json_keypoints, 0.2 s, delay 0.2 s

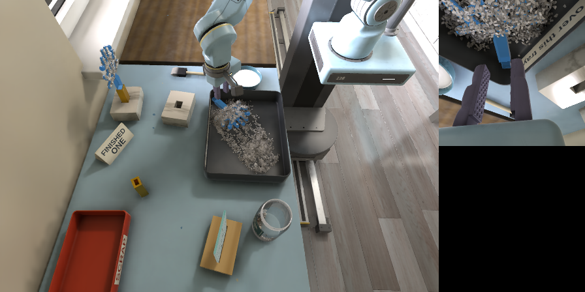R 365 -502 78, 4 5 -100, 74 -68 -1, 26. Base. Camera 865 -498 614, -51 0 -86, -2 100 1
{"arm": {"points": [359.9, -508.5, 197.5, 347.9, -486.7, 77.9, 381.7, -517.8, 77.7]}, "base": [0.0, 0.0, 0.000]}

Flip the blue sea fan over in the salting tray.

{"arm": {"points": [356.0, -509.7, 184.3, 344.2, -488.4, 64.6, 375.8, -521.8, 64.3]}}
